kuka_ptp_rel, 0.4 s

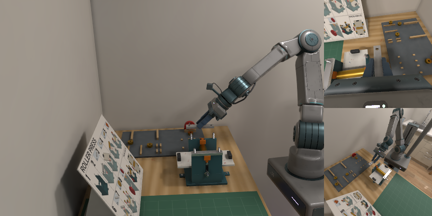R joints 115 32 112 137 100 -29 64, 478 -133 183, 69 -13 -71, -18 -98 1, 21. Torso joints 401. Base. Camera 790 1139 753, -11 -93 -35, -99 14 -4

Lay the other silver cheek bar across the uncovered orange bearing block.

PTP_REL {A1 0.43, A2 0.72, A3 2.13, A4 1.42, A5 -0.65, A6 0.07, A7 0.21}
GRIP(9.8)
